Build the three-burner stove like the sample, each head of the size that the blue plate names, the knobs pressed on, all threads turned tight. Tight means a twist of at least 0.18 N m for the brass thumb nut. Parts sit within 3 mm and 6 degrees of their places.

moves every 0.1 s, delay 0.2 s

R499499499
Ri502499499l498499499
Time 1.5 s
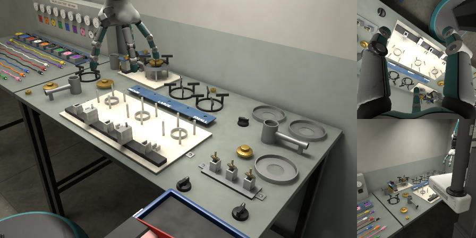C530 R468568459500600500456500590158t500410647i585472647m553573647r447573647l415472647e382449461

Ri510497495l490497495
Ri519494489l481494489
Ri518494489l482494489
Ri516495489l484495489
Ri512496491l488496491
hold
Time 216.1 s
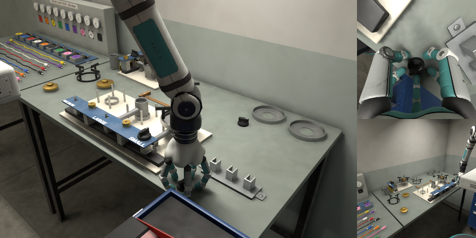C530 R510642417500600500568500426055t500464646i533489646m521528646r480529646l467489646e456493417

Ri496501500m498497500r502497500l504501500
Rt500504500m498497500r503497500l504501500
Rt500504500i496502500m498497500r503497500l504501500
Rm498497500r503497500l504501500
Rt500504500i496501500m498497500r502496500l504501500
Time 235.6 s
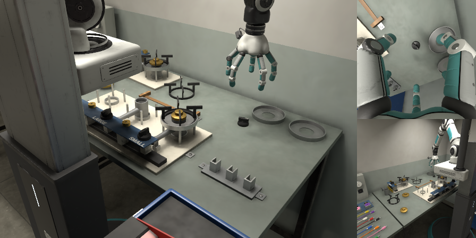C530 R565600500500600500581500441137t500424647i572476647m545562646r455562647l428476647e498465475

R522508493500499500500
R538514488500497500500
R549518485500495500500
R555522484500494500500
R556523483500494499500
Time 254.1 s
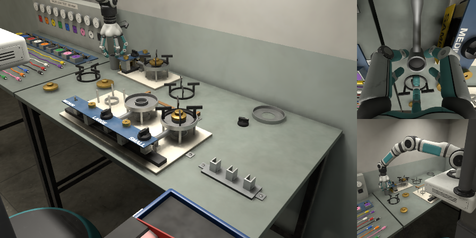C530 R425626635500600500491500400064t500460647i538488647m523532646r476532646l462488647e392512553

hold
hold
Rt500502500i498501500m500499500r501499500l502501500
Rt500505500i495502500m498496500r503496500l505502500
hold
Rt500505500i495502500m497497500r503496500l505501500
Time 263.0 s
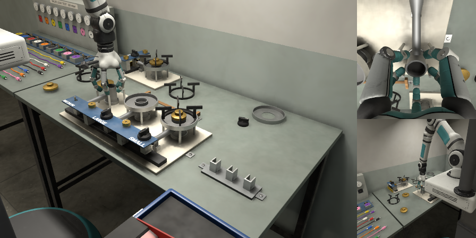C530 R439627536500600498510502599059t500463647i535489647m522530647r478530646l464489646e409470512

R499476502
R496477508t500499500i502499500m500501500r499501500l499499500
R492484522500504500500t500495500i505498500m502504500r497504500l495498500
R487492537500509500500t500492500i508497500m505506500r495507500l492497500
R483501547500513500500t500489500i510497500m506508500r494509500l490497500
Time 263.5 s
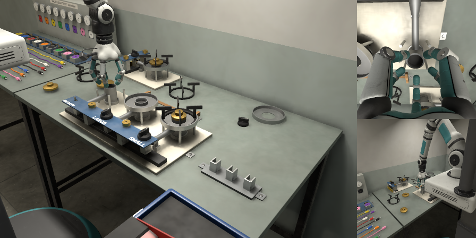C530 R438618538500600499511501599059t500463647i535489647m522530647r478530647l465489646e403464509

R480508551501516500500t500489500i511496500m507509500r494509500l489497500
R480513552501517500500t500491500i509497500m506508500r495508500l490497500
R481515550502517500500i506498500
R483519546502514500500r498503500
R485522540501510500500
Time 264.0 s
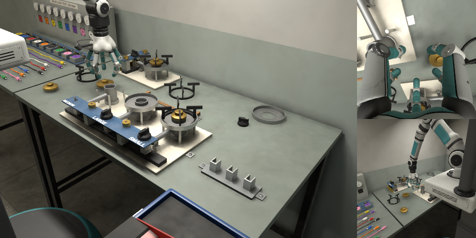C530 R429620562500600498534502594085t500449647i548484647m530541647r470541647l452485646e398469522

R490522526501505500500
R495518513501502500500
R499510503
hold
hold
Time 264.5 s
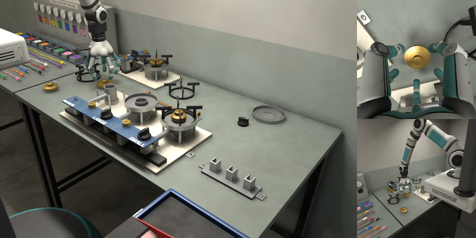C530 R423631581500600499549501587091t500447647i551483647m532543647r469543647l449483646e396481535

R500498499
hold
R500499499
R501506499
R501517499
R501522499
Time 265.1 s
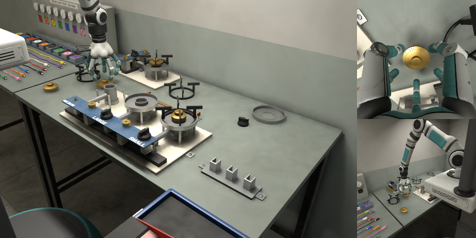C530 R423631581500600500549500587091t500447647i551483647m532543647r469543647l449483646e396481535

R501521499
R500514498
R500505498
hold
Rt500502500i498501500m499498500r501498500l502500500
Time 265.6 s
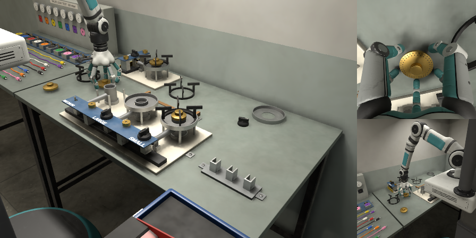C530 R423641581500600500549501587091t500447647i551483647m532543647r469543647l449483646e399489539

Rt500505500i495502500m497496500r503496500l505501500
Rt500505500
Rt500506500i495502500m497496500r503496500l505502500
Rt500506500i495502500m496496500r503496500l505502500
Rt500506500i495501500m496496500r503496500
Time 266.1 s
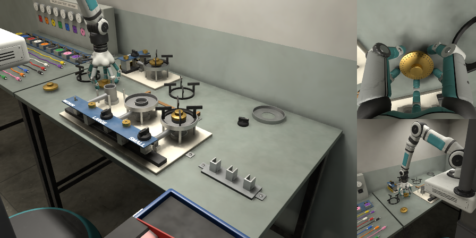C530 R423641581500600500549500587083t500451647i547485647m529540647r471540647l452484646e399489539

Rt500506500i495501500m496495500r503496500l505502500
Rt500501500i495501500m500499500r500499500l505502500
Rt500502499i498500500m499498499r501499500l501500500
Rt500507498i493502498m495493497r505493498l506502498
Rt500511497i487504496m491487496r509488496l512504497
Rt500514496i483505495m489485495r511485495l516505495
R500499499i484505495r510486495
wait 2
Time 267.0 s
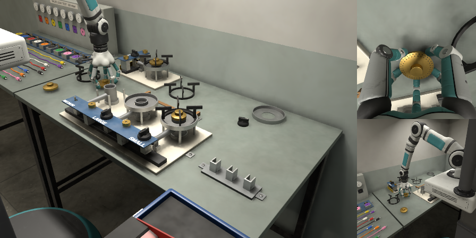C530 R423641581500600500549500587073t500457647i541487647m526536647r474537646l458487646e399489539

hold
hold
R500498499
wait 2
R500487498
R501474496
R507460489
R514453478
R523455465
R529463455
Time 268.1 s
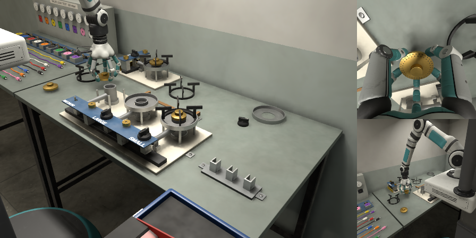C530 R425629578500600500549500587073t500457647i541487647m526536647r474537646l458487646e397481535

R533473450
R535480448
R535485446
R536488445
R536490445
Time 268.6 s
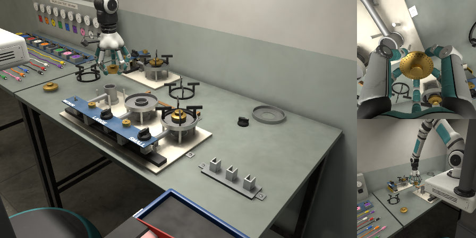C530 R441614553500600500549500587073t500457647i541487647m526536647r474537646l458487646e401467515

R536491445
R536493445
R536497445
R535503447
R532510451
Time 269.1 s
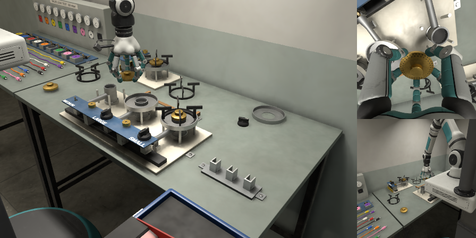C530 R460609524499600501549500587073t500457647i541487647m526536647r474537646l458487646e408463499

R523516466
R512518482
R504512493i485506495l515504496
hold
hold
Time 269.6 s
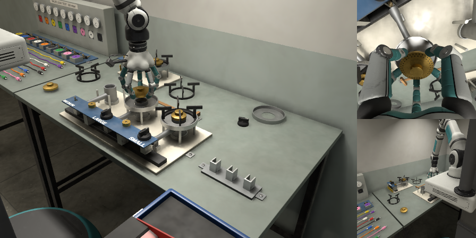C530 R472617506499600500549500587073t500457647i541487647m526536647r474537646l458486646e418468490

hold
hold
hold
R499499501
hold
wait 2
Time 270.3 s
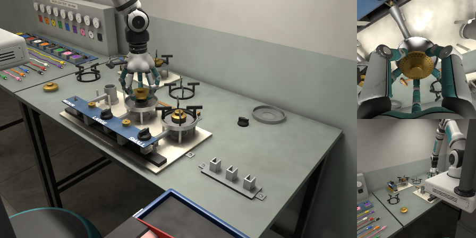C530 R472617506500600500549500587073t500457647i541487646m526536647r474537646l458486646e419469490

R499503499
R499508498
R499509498
R499507499
R499505500
R499505500
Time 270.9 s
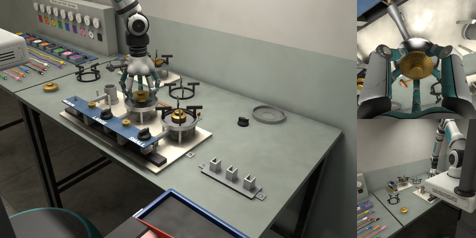C530 R472620506500600500549500587073t500457647i541487646m526536647r474537646l458486646e421471491

hold
R499500499
hold
hold
hold
hold
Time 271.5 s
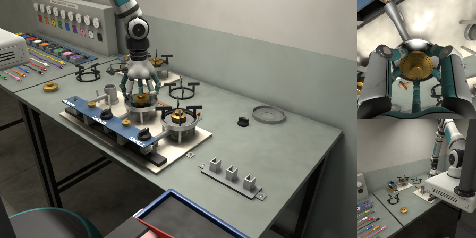C530 R472623506500600500549500587073t500457647i541487646m526536647r474537646l458486646e422473491

R499499500t500506498i492503498m495493498r505493498l508502498
Rt500501500i499500500m500499500r500499500l501500500
Rt500499500i501500500m500501500r500501500l499500500
Rm500501500r500501500
Rt500499500i501500500m500501500r500501500l499500500
Rt500499500m501501500r499501500
Rt500495500i505499500m503504500r497504500l495498500
Rt500493500i506498500m504505500r496505500l494498500
Rm503503500r497504500
Rr499501500l498499500
hold
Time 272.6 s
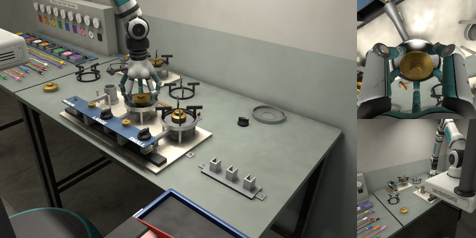C530 R472623506500600500549500587086t500450647i548485647m530542647r470542647l452484646e422473491

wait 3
R500491499
R500481500
R500475501
R503474505500499500500t500499500i502499500m501501500r499501500l498500500
R513478517500496500500t500495500i505498500m503504500r497504500l495499500
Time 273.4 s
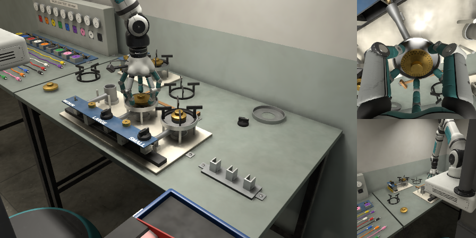C530 R473619506500600500549500587088t500448647i549484647m530542647r470542647l451484646e420470491

R523483529500492500500t500492500i508497500m505507500r495506500l492498500
R531491539500486500500i506498500m504506500
R535497545500482500500
R536501547500480500500
R536503546501479500500
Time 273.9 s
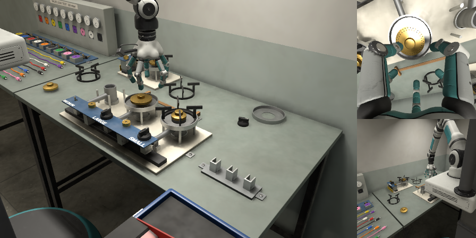C530 R482609518500600500538500593101t500441647i556482647m534547647r466547647l445482646e419470494

R536506545501479499500
R535510545501481499500
R532517542501486499500
R528522535501492499500
R518523523500496499500
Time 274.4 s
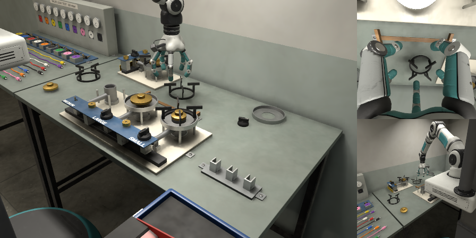C530 R501612543500600500501500600104t500440647i556482647m535548647r465548647l443482646e429488507

R508520510
R502511502
R500503500
hold
hold
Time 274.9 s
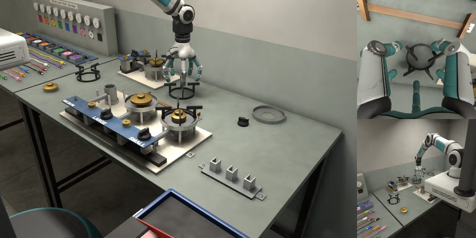C530 R510623554500600499493501600104t500440647i556482647m535548647r465548647l443482646e434505513

hold
R500510498
R501522498
R500524498
R500518499501500500500
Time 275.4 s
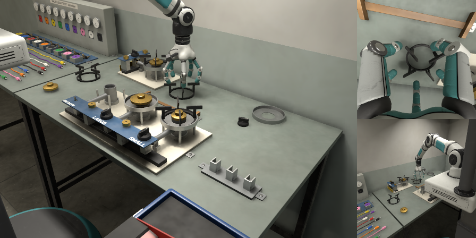C530 R510626554500600500493500600104t500440647i556482647m535548647r465548647l443482646e434506513

R499509499
hold
hold
Rt500501500i498500500m499499500r501499500l502500500
Rt500505500i495501500m497496500r503496500l505501500
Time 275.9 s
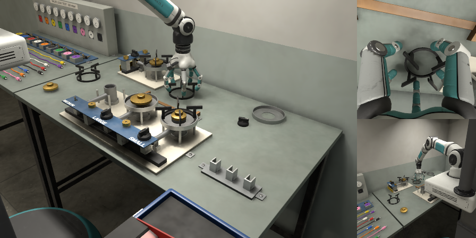C530 R510633553500600500493500600104t500440647i556482647m535548647r465548647l443482646e436512513

Rt500508500i492503500m495493500r505493500l508503500
Rt500511500i490503500m494491500r507491500l510503500
Rt500501500i498501500m499498500r502498500l502501500
Rt500505499i493502499m496494499r505494499l507502499
Rt500508498i489504498m493490498r507491498l511504498
Rt500510498i487504497m492489497r508489497l513504497
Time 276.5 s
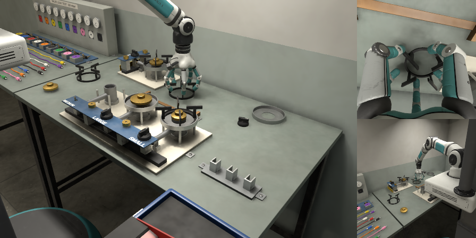C530 R510633553500600500493500600086t500448647i548484647m530542647r470541647l452484646e436512513

Rt500511498i489504498m493489498r507489498l511503498
Rt500512498r505490498l506502499
Rm496490498
Ri499500500
hold
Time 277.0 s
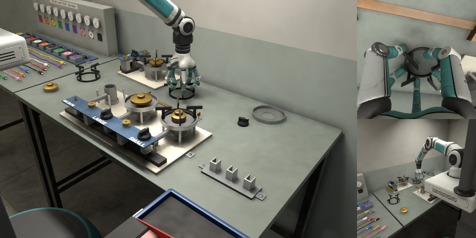C530 R510633554500600500493500600080t500449647i535489644m527539646r474538646l464488644e436512513

hold
Rr503490498
hold
hold
Rt500512498m497490498r503490498
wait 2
R499488498m498490498r502490498
R497477497
R493463489
R486456479
R479456468
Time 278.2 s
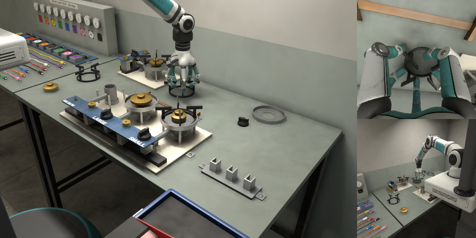C530 R510629553500600500493500600080t500448647i533489644m527538646r473538646l466489644e435508513

R472463460m499489498r501489498
R469469455
R468473453
R467478452
R466481451
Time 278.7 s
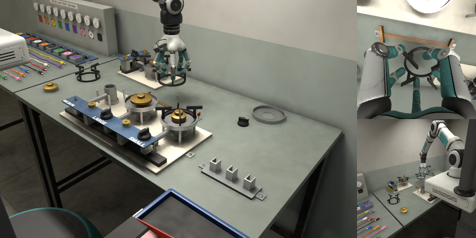C530 R498609536501600501493499600080t500448647i533489644m527537646r473537646l466489644e426482503

R466485450
R466491450
R469502454
R474512462m500490498r500489498
R483519476
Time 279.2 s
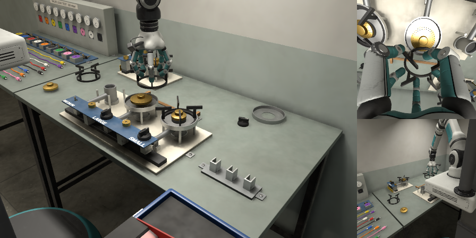C530 R482601512501600501493499600080t500448647i533489644m527537646r473537646l466489644e413464489

R492519489
R497512497
R499503499
hold
hold
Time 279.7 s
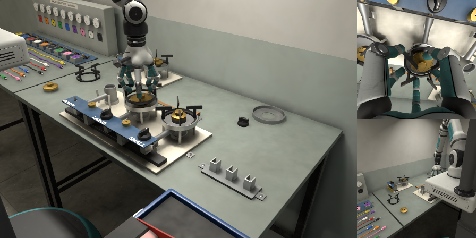C530 R473609498500600500493500600080t500447647i533489644m528537646r473537646l466489644e414464485

R499500501
R499502502
R499503502
R499503500
R499505500
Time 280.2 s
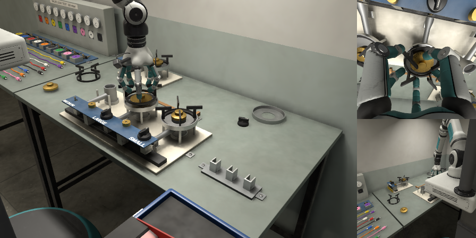C530 R473610499500600500493500600080t500447647i533489644m528537646r473537646l466489644e415464485

R499507499
R499508500
R499507499
R499504500
hold
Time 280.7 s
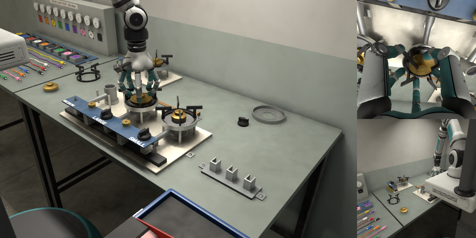C530 R473614499500600500493500600080t500447647i533489644m528537646r473536646l466489644e417466486

hold
hold
R499499499500501500500t500507499m500495499r500495499
Rt500499500m500499500r500499500
Ri501500500m500501500r500501500l499500500
Rm501501500r499501500
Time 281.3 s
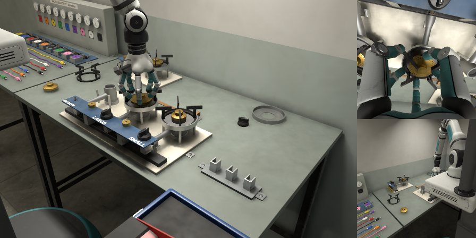C530 R473615499500600500493500600080t500447647i533489644m528537646r473537646l466489644e418467486

Rt500501500i502499500m501501500l498499500
Rt500499500i502499500m502501500r498501500l498499500
Rt500495500i506498501m504504500r496504500l494498501
Rt500491500i514496502m506508500r493509500l486495502
Ri518494502m506508500l482494502
Rt500497499i516495501m504506500
Rt500501500l491497501
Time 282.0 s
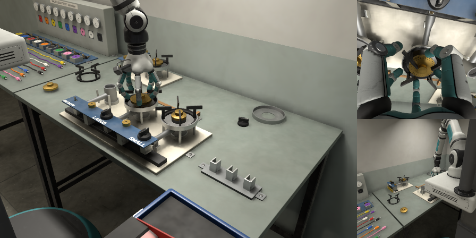C530 R473615499500600500494500600097t500439647i543486646m532543646r468543646l456486645e418467486

Rt500503499
Rt500503500
Rt500503500
Rl499500500
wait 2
R500490500
R501482500
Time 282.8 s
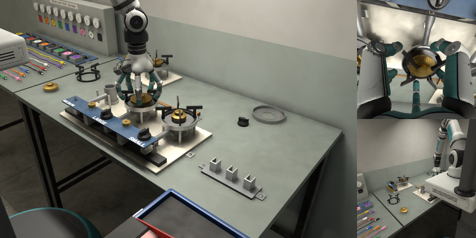C530 R473615499500600500494500600101t500441647i555482646m535547646r465547646l444482647e418467486

R505477505
R511478511500499500500t500499500i502499500m501501500r500502500l498499500
R521479520t500495500i505498500m503504500r498505500l495498500
R526481525500499500500t500492500i508497500m505507500r495507500l492497500
R523485523t500489500i510497500m506509500r494509500l490497500
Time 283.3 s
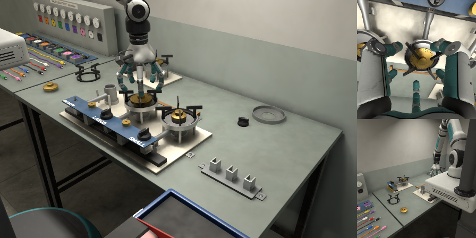C530 R475607501500600500493500600102t500441647i556482646m535547646r465547646l444482647e414464486

R516491516500499500500t500489500i511497500m506510500r493509500l489497500
R508495508t500490500i510497500m506509500r494509500l490497500
Rr496506500
hold
hold
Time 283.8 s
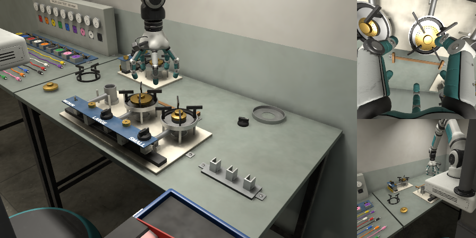C530 R486600511500600500492500600130t500427647i569478646m543559647r457559646l431478647e416466490

B500499500
B502494500
B506485500
B511474500
B515464500
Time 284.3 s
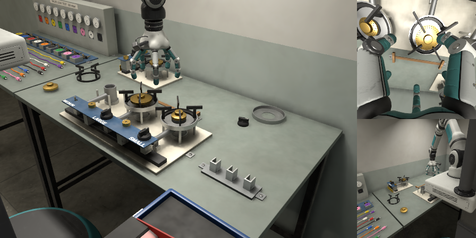C530 R486600511500600500492500600137t500424647i572477646m545562647r455562646l427477647e417466490

B518455500
B520447500
B522442501
B524439501
B525438500
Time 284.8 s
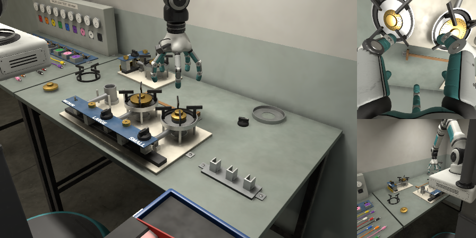C530 R507600504500600500492500600137t500424647i572477646m545562647r455562646l427477647e438466482

B524439500
B523442500
B521446500
B519452500
B516460501
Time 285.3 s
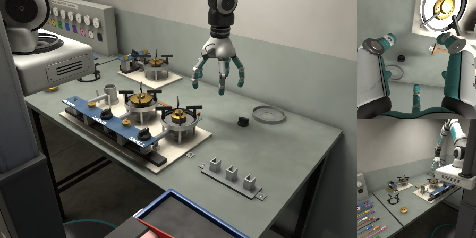C530 R540601492500600500492500600137t500424647i572477646m545562647r455562646l427477647e470466471

B512470501
B508480500
B503491500
hold
hold
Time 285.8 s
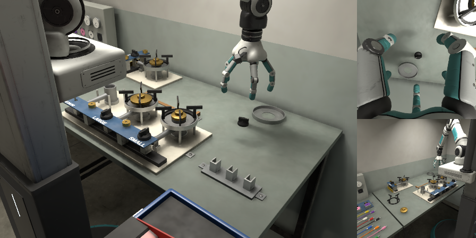C530 R560601485500600500492500600137t500424647i572477646m545562647r455562646l427477647e490466464

hold
hold
hold
hold
hold
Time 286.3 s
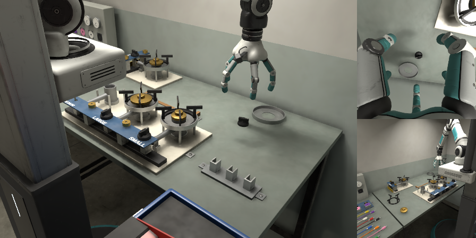C530 R560600485500600500492500600137t500424647i572477646m545562647r455562646l427477647e491466464

R507505507
R517511516500499500500
R529520527500498500500
R537526534500498500500
R541531537500498500500
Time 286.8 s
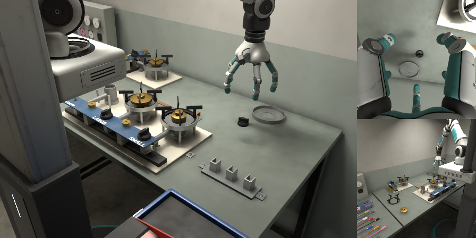C530 R564603488500600500491500600137t500424647i572477646m545562647r455562646l427477647e494470465

R541534537
R537537534501499499500
R532539530
R521535520
R511527510
